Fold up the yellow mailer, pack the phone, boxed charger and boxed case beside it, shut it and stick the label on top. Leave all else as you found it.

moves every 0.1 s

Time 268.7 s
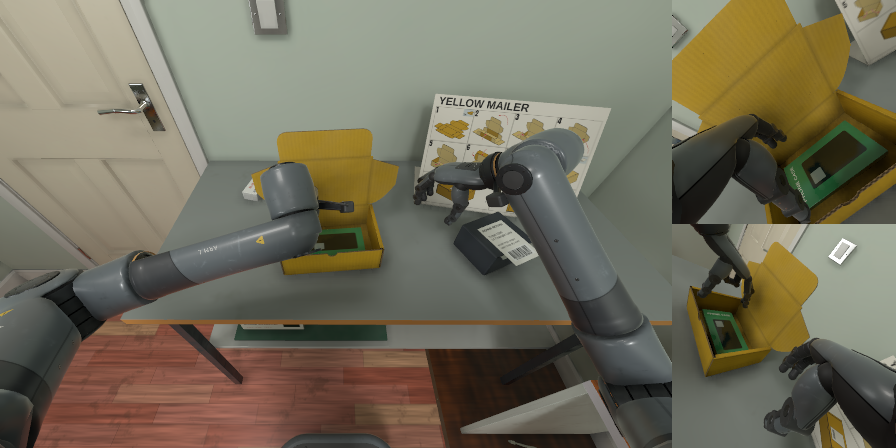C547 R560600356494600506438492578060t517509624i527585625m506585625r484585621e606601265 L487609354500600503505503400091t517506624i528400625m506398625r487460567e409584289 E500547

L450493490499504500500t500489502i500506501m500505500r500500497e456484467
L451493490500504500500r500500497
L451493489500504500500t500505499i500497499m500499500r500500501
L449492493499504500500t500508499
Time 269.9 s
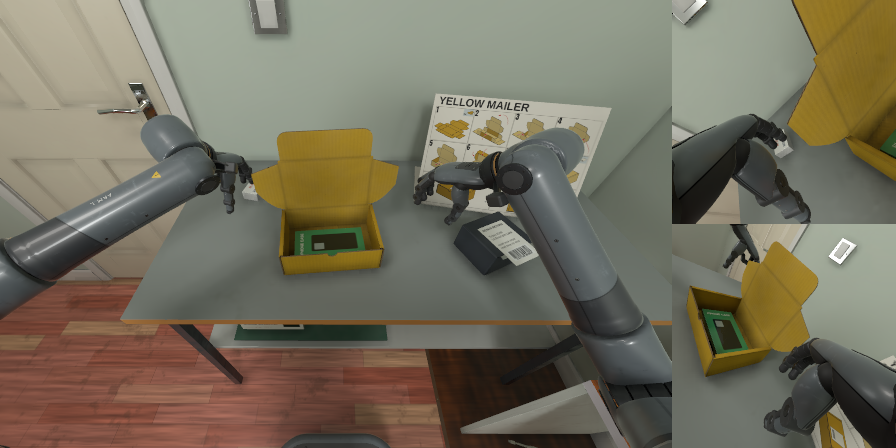C547 R560600356494600506438492578060t517509624i527585625m506585625r484585621e606600265 L445604379501600502485502401090t517507624i529399625m506400625r487460567e392572279 E500547

L496501552501504501500
L497501552501504501500
L497501551501504500500
L497501547501504500500
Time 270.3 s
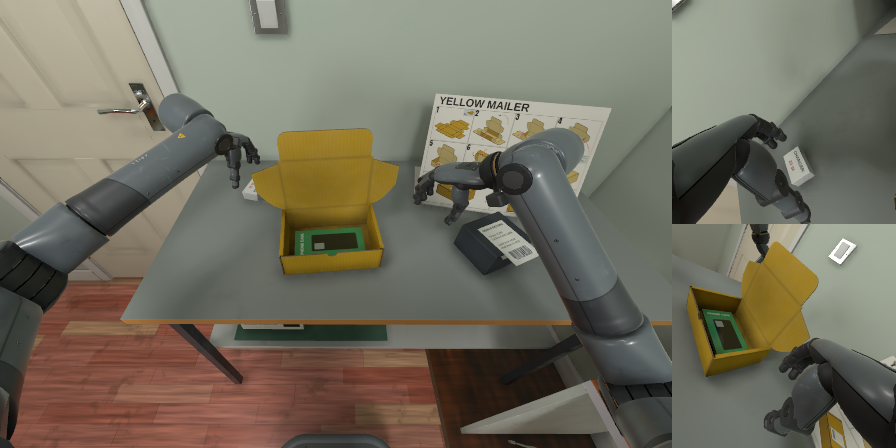C547 R560600356494600506438492578060t517509624i527585625m506585625r484585621e606600265 L443605402501600502478502402090t517507624i529400625m506400625r487460567e406570294 E500547

L498501539501503501500
L499501526
L500500512501501501500
L501499502
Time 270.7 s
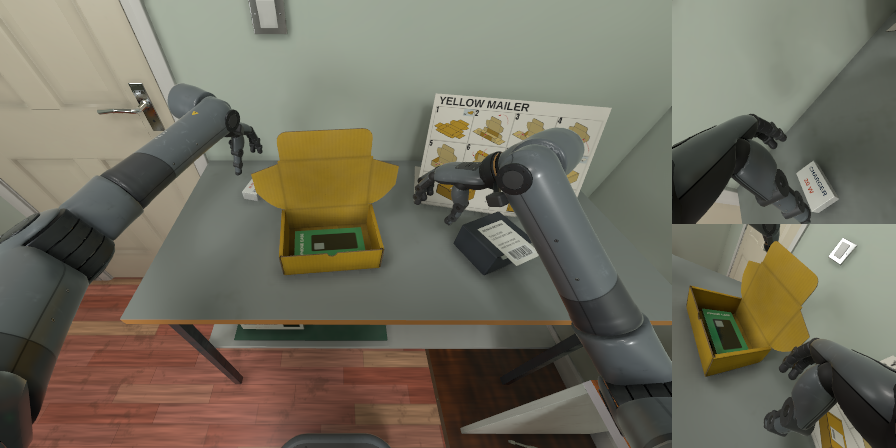C547 R560600356494600506438492578060t517509624i527585625m506585625r484585621e606600265 L442605414501600502475502403090t517507624i529400625m506400625r487460567e416567302 E500547

hold
hold
hold
L501513500e500502500
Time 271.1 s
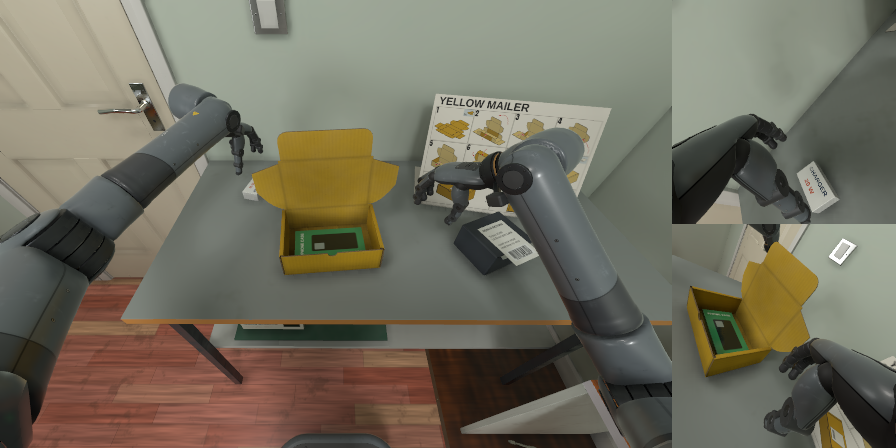C547 R560600356494600506438492578060t517509624i527585625m506585625r484585621e606600265 L442605414500600503475503403090t517507624i529400625m506400625r487460567e416567302 E500547

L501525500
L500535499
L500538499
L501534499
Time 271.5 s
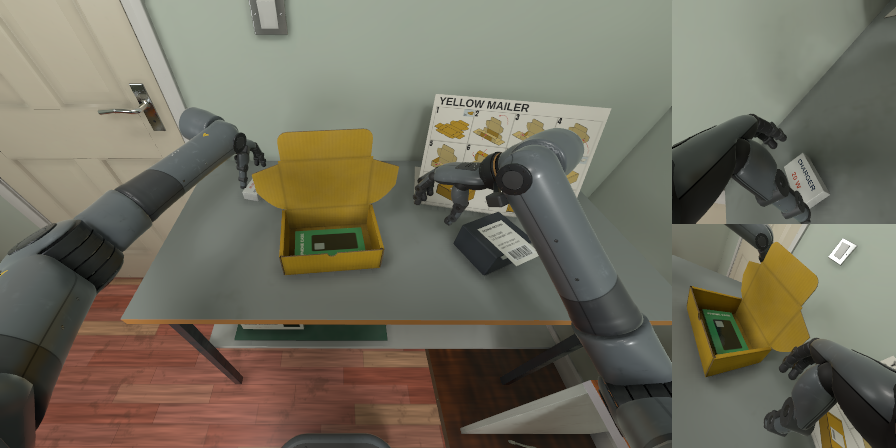C547 R560600356494600506438492578060t517509624i527585625m506585625r484585621e606601265 L443619413500600502475502403090t517507624i529400625m506400625r487460567e418572302 E500547

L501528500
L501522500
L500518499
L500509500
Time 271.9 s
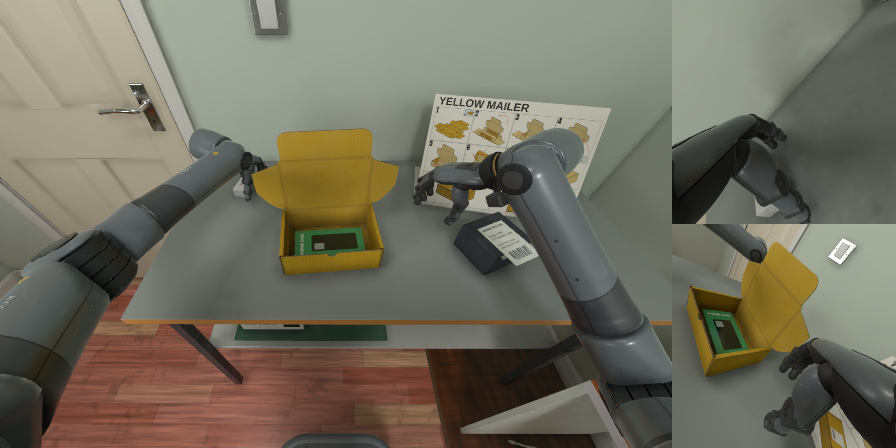C547 R560600356494600506438492578060t517509624i527585625m506585625r484585621e606601265 L443630413500600502475502403090t517507624i529400625m506400625r487460567e420576301 E500547

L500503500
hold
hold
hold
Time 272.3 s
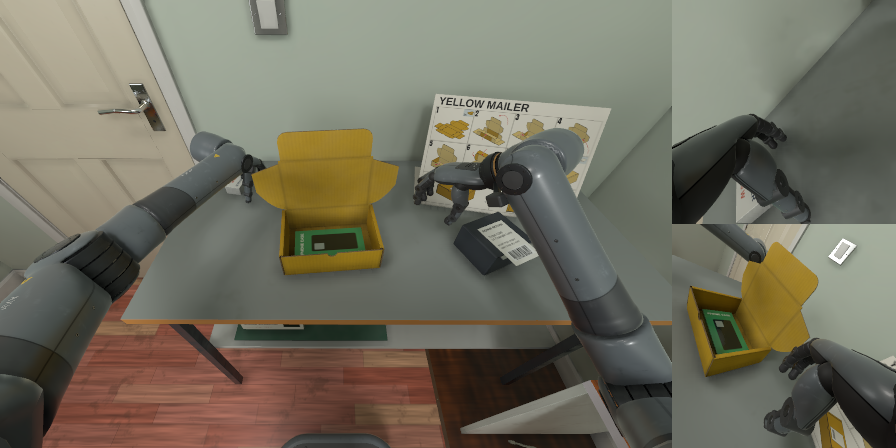C547 R560600356494600506438492578060t517509624i527585625m506585625r484585621e606601265 L443631413500600503475503403090t517507624i529400625m506400625r487460567e421576301 E500547

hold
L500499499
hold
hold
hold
